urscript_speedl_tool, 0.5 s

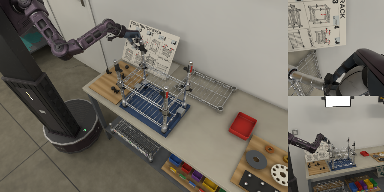R -59 611 874, 55 68 -48, 62 5 78, 4, tips 16 27 105, 13 50 105, 6 37 54, -8 36 47, -18 35 43. Base. Camera 934, -5 76 64, 100 6 0

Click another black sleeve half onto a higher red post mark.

speedl(in_tool([0.022, 0.001, -0.023, -0.04, 0.00, 0.08]), a=5)
rq_move(255)
set_thumb([0.004, -0.004, 0.000])
set_index([-0.001, 0.003, 0.001])
set_middle([0.000, 0.000, 0.000])
set_ring([0.000, 0.000, 0.000])
set_little([0.000, 0.000, 0.000])
set_base([0.000, -0.001, -0.002])
